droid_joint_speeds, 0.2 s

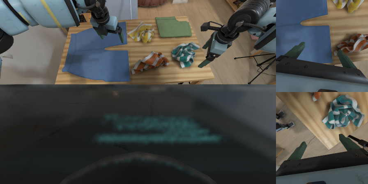R joints 114 62 -100 107 -98 79 -24, 493 -348 463, 14 -4 -99, 93 -34 15, 110. L joints 112 29 -96 84 -98 74 42, 603 144 480, 25 -6 -97, -26 -97 -1, 110. Torso joints 459. Base. Head 0 69. Camera 136 0 850, 36 0 -93, 0 -100 0

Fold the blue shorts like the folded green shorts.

[-0.01, -0.12, 0.02, -0.18, 0.00, -0.06, 0.63, 0.00, -0.01, 0.00, 0.00, 0.00, 0.00, -0.01, 0.00, 0.00, 0.002, 0.000, 0.000, 0.00, 0.00, 0.00]
